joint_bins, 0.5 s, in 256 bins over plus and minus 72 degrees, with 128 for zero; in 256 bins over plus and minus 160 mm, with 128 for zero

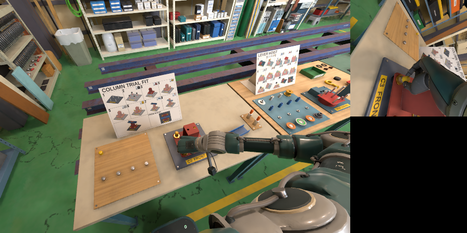R joints 25 73 -64 124 39 -26 -14, 404 -181 934, 38 -10 -92, 34 94 3, 5, tips 14 32 124, 16 59 125, 7 45 63, -10 43 56, -22 42 51. Torso joints 839. Base. Head -20 49. Camera 125 -32 1557, 61 -22 -76, -34 -94 0

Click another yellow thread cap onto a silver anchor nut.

126 127 128 126 126 130 128 0 129 129 127 129 127 127 128 128 128 128 128 128 128 128 128 128 128 128 128 128 128
